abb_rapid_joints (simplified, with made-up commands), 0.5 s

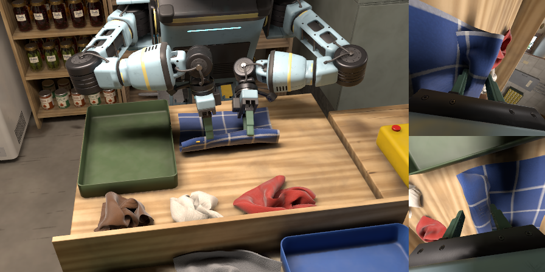R joints 116 28 -81 112 83 -92 -7, 469 -65 81, 13 9 -99, -99 0 -13, 58. L joints 109 26 -103 135 15 -98 16, 469 56 45, 84 -11 -53, 54 0 84, 39. Torso joints 367. Base. Camera 1441 -201 832, -78 10 -62, 14 99 -1
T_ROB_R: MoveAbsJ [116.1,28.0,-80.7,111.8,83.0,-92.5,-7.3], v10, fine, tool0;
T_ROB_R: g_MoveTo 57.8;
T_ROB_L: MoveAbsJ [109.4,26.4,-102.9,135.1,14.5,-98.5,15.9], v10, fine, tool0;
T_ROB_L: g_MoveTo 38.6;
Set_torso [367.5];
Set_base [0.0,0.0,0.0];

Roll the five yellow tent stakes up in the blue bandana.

T_ROB_R: MoveAbsJ [114.4,22.9,-79.3,91.8,99.8,-98.8,-19.1], v200, fine, tool0;
T_ROB_L: MoveAbsJ [109.4,26.4,-103.0,135.1,14.4,-98.4,16.0], v10, fine, tool0;
T_ROB_L: g_MoveTo 29.6;
